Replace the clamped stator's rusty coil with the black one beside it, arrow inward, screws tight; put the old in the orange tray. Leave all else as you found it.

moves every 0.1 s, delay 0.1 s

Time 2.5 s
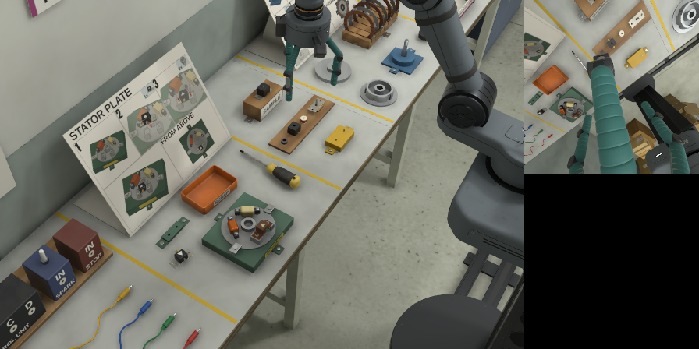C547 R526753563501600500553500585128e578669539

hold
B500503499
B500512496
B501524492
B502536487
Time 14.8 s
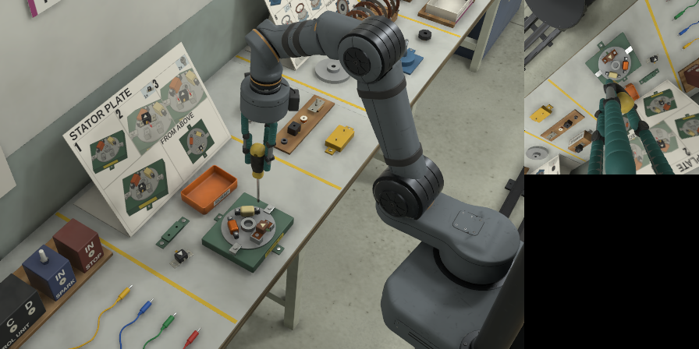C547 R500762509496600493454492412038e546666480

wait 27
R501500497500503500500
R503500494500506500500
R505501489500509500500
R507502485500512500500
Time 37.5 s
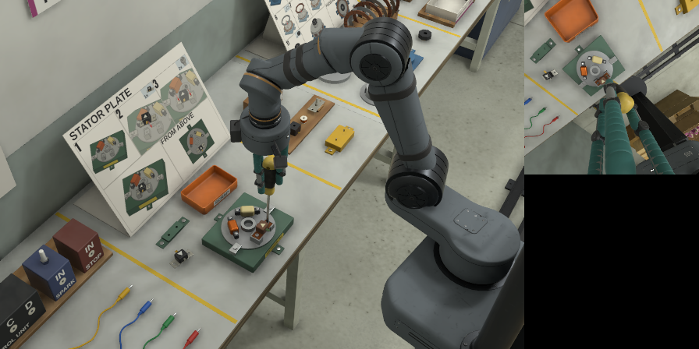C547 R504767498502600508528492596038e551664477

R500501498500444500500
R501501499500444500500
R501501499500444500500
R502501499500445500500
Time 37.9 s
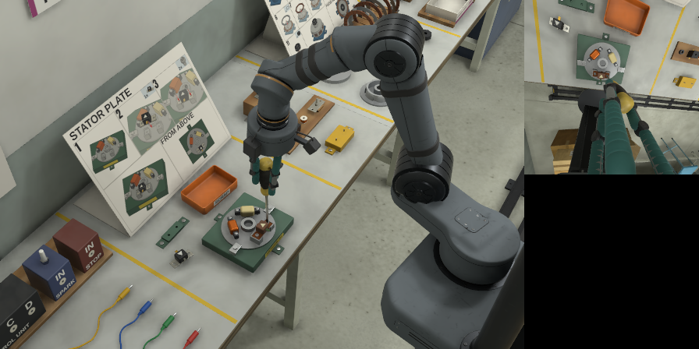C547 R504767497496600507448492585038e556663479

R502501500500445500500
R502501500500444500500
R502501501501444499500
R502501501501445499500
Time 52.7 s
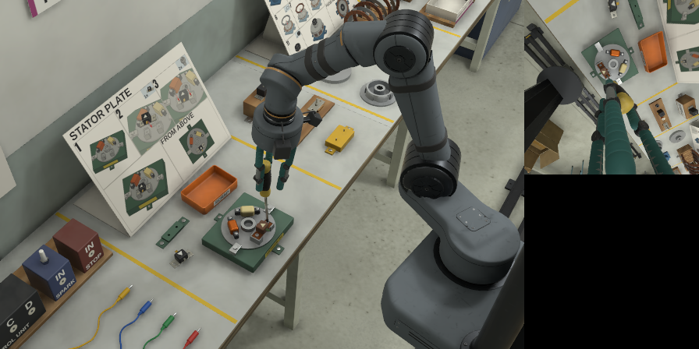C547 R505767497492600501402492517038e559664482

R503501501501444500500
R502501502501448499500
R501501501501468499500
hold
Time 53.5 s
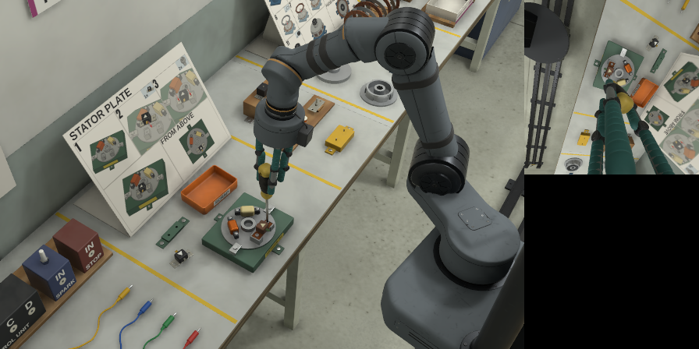C547 R506767498493600496415492448038e560665485

hold
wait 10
R498497500
R497494499500504499500
R496494498500523500500
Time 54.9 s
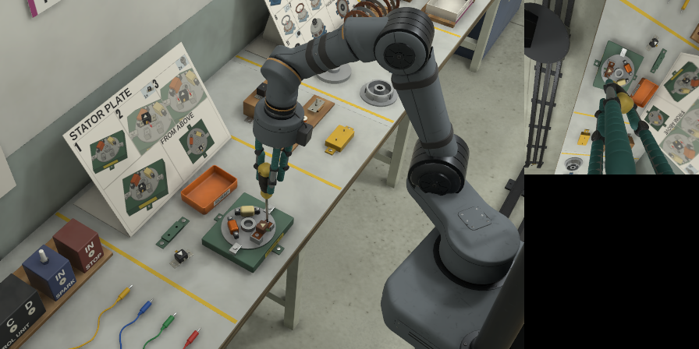C547 R505766497494600496414492450038e559665485

R497497498500544500500
R498499499500553500500
R498500500499555500500
R498500500499555500500
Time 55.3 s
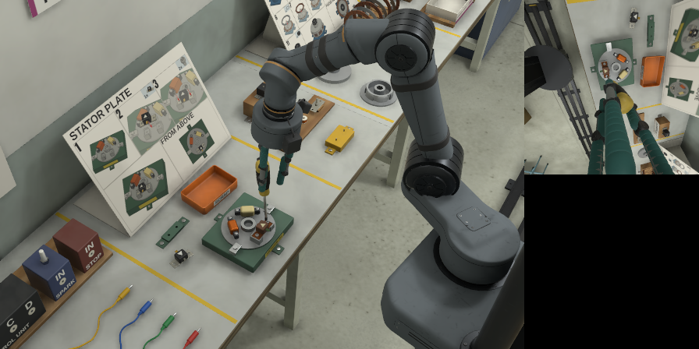C547 R504765497492600501402492520037e559663481

R498500501499555500500
R498500501500555500500
R499500501500555499500
R499500502500555500500
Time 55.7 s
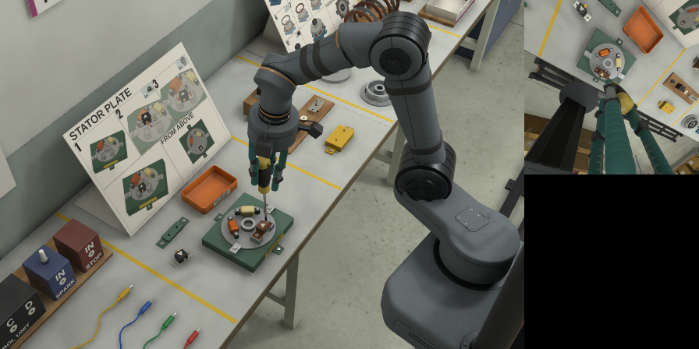C547 R504765497496600506449493585037e555663478

R499500502500555500500
R500500502500555500500
R500500502500555500500
R501500501500555500500
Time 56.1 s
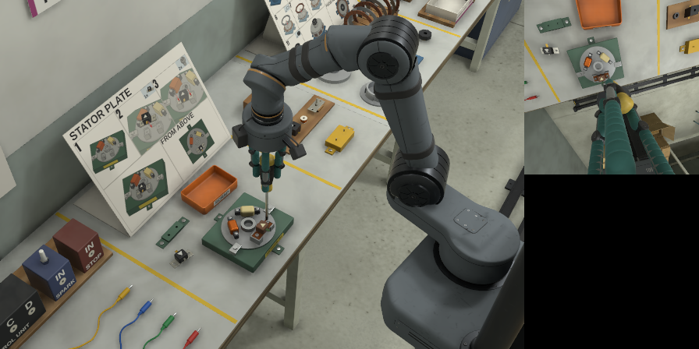C547 R503765498503600507528493596037e550664477

R501500501500555500500e493502503
R502500502500555500500
R502500502499554501500
R502500501500554501500
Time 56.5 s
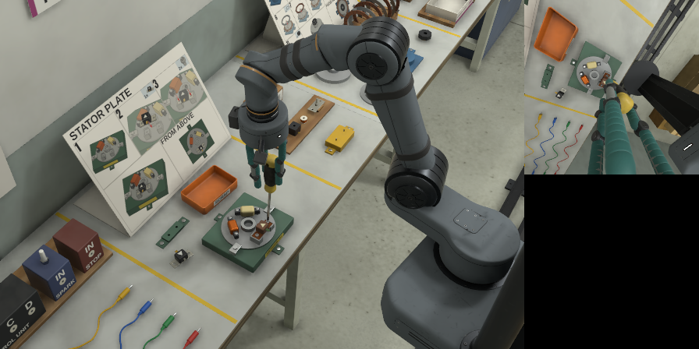C547 R504765499507600503589493544037e548665478

R502500500500555500500
R502499500500555500500
R502499500500555500500
R502500500500555500500
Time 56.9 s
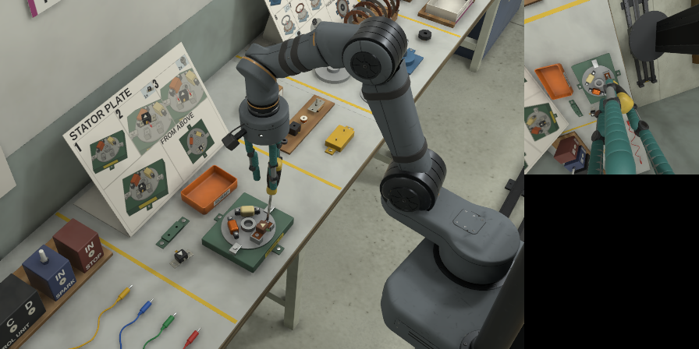C547 R505765499507600497593493464037e547665478

R502500499500555500500
R501500498499554500500
R501500498500551500500
R501504499500532499500
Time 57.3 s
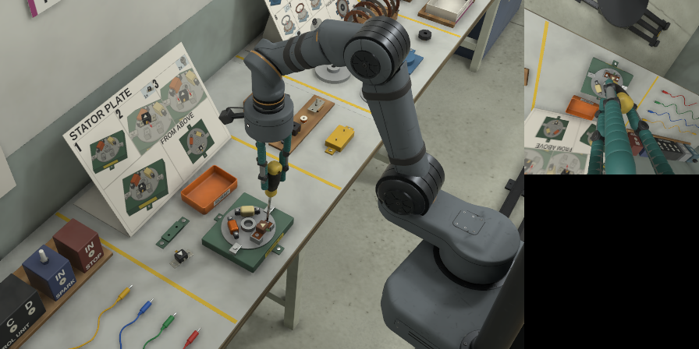C547 R505766498502600493539492408037e548664477

R501507500500507499500
R499505501500478500500
R499502502500456500500
R498502502500446500500
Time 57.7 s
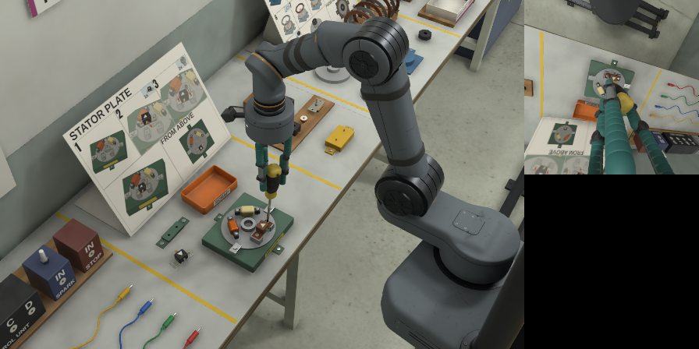C547 R505767499505600493559492420038e546665478

R498502501501444500500
R498502500501443500500
R498502500500443501500
R498502500500444500500
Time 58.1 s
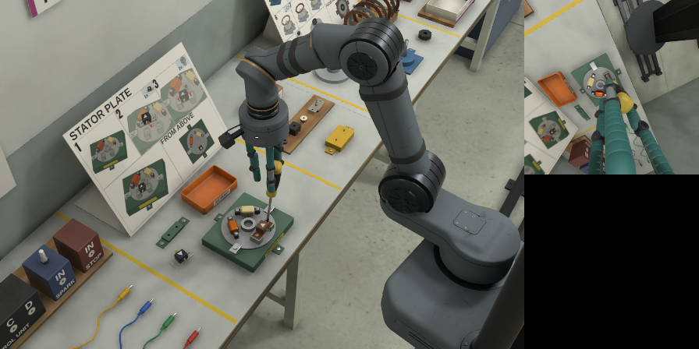C547 R504767499508600499599492490038e545665478

R498502500500444500500
R498502499500443500500
R499502499500443501500
R499502498500443501500
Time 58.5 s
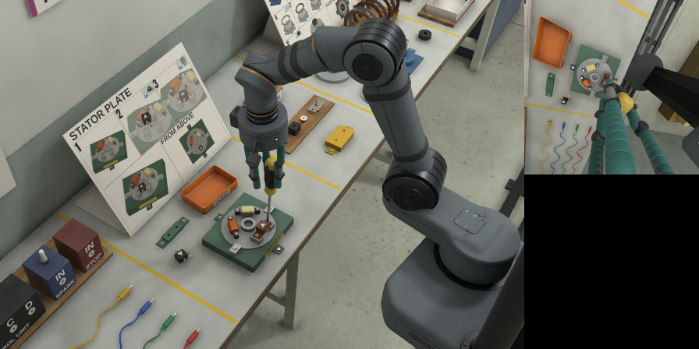C547 R504767498506600505574492566038e547664477

R499502498500443500500
R499501498500444500500
R500501498500444500500
R501501498500443500500
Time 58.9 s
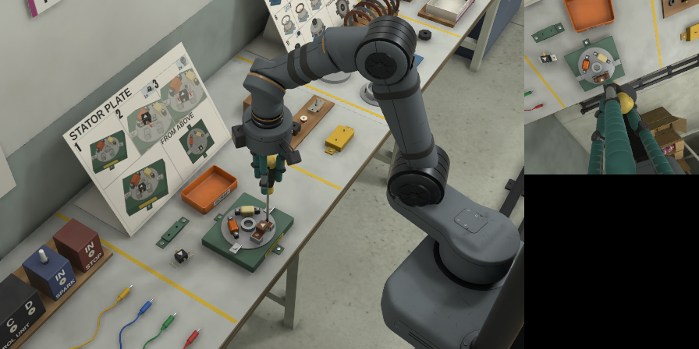C547 R504767498500600508501492600038e552663477

R501501498500443500500
R501501499500444500500
R501501499500445499500
R502501500500445499500
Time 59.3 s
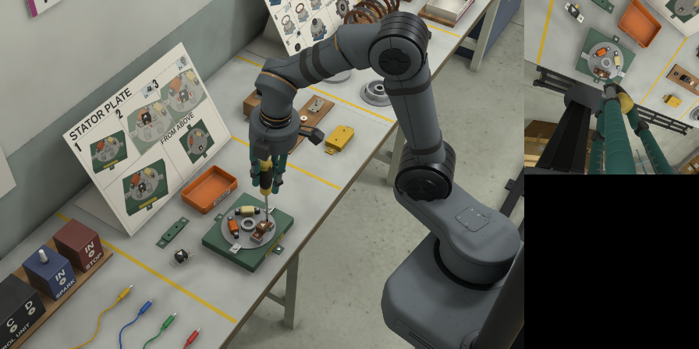C547 R504767497494600505426492567038e557663480

R503501500500445500500
R503501501500445500500
R502501501501444500500
R502501501501444499500
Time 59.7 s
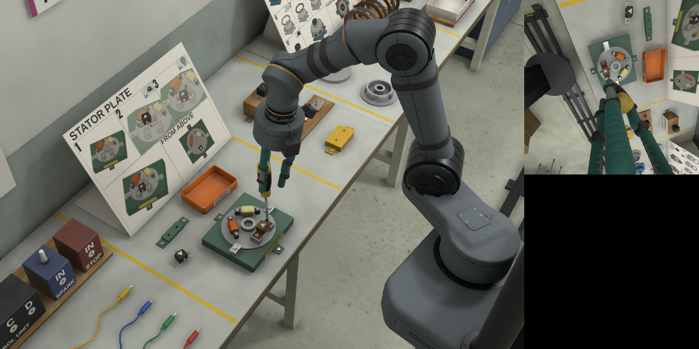C547 R505767497492600499401492490038e560664483

R502501501501448499500
R502501501501468500500
R501501501500488500500
hold
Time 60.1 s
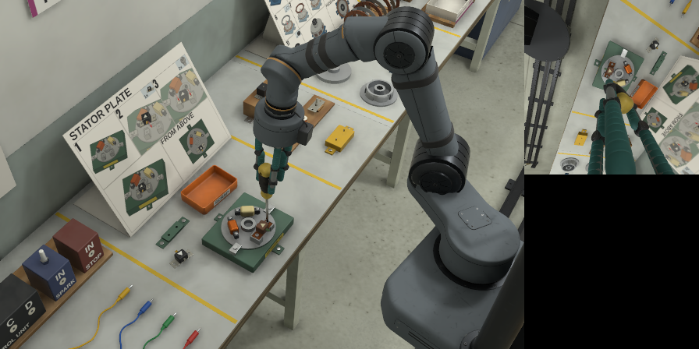C547 R506767498493600495418491444038e560665485

hold
hold
hold
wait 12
R499497499
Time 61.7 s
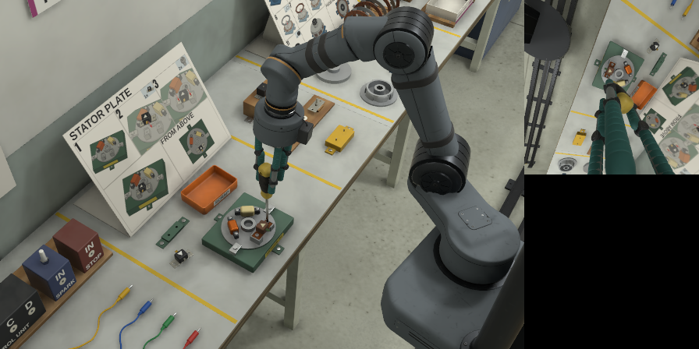C547 R506767498493600495418492443038e560665486

R497494498501504499500
R496494498500523500500
R497497498500544500500
R498499499500553500500
